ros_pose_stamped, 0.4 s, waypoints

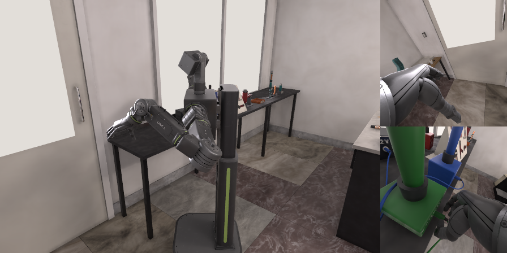R -33 -699 47, 38 -9 -92, -62 -77 -18, 12, tips 14 22 90, 14 57 92, 6 37 62, -8 33 56, -18 33 50. L 378 349 351, 17 -30 -94, -98 -12 -14, 81, tips 13 10 103, 18 -89 104, 3 -90 105, -11 -90 102, -24 -88 86. Base. Camera 42 1290 743, 4 -94 -34, -100 -4 -1
right_pose: {position: {x: -0.0331, y: -0.6989, z: 0.0470}, orientation: {x: -0.919, y: 0.340, z: -0.196, w: 0.024}}
right_gripper: {position: 0.0123}
right_thumb: {thumb_x: 0.0141, thumb_y: 0.0220, thumb_z: 0.0902}
right_index: {index_x: 0.0142, index_y: 0.0572, index_z: 0.0916}
right_middle: {middle_x: 0.0056, middle_y: 0.0366, middle_z: 0.0620}
right_ring: {ring_x: -0.0083, ring_y: 0.0335, ring_z: 0.0557}
right_little: {little_x: -0.0176, little_y: 0.0331, little_z: 0.0499}
left_pose: {position: {x: 0.3784, y: 0.3490, z: 0.3512}, orientation: {x: 0.728, y: -0.662, z: 0.168, w: 0.056}}
left_gripper: {position: 0.0806}
left_thumb: {thumb_x: 0.0127, thumb_y: 0.0103, thumb_z: 0.1033}
left_index: {index_x: 0.0177, index_y: -0.0890, index_z: 0.1043}
left_middle: {middle_x: 0.0033, middle_y: -0.0895, middle_z: 0.1052}
left_ring: {ring_x: -0.0105, ring_y: -0.0901, ring_z: 0.1021}
left_little: {little_x: -0.0237, little_y: -0.0879, little_z: 0.0857}
base: {forward: 0.0000, left: 0.0000, turn_left: 0.000}

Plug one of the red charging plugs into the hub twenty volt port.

right_pose: {position: {x: 0.0125, y: -0.6569, z: 0.1097}, orientation: {x: -0.889, y: 0.413, z: -0.185, w: 0.075}}
right_gripper: {position: 0.0130}
right_thumb: {thumb_x: 0.0142, thumb_y: 0.0220, thumb_z: 0.0906}
right_index: {index_x: 0.0146, index_y: 0.0572, index_z: 0.0913}
right_middle: {middle_x: 0.0056, middle_y: 0.0366, middle_z: 0.0622}
right_ring: {ring_x: -0.0084, ring_y: 0.0334, ring_z: 0.0556}
right_little: {little_x: -0.0178, little_y: 0.0331, little_z: 0.0497}
left_pose: {position: {x: 0.3785, y: 0.3496, z: 0.3510}, orientation: {x: 0.728, y: -0.662, z: 0.168, w: 0.057}}
base: {forward: -0.0001, left: 0.0001, turn_left: -0.001}
